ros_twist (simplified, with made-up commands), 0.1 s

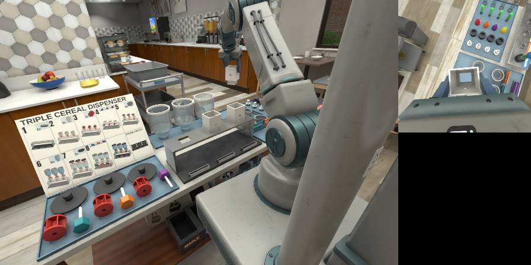R 694 -297 289, 21 -35 -91, -87 -50 -1, 61. Base. Camera -144 337 502, 78 -37 -50, -46 -88 -7

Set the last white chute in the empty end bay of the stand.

twist: {linear: {x: -0.121, y: 0.198, z: 0.018}, angular: {x: -0.01, y: 0.01, z: 0.54}}
gripper: {position: 0.053}
cmd_vel: {linear: {x: 0.000, y: 0.000}, angular: {z: 0.00}}
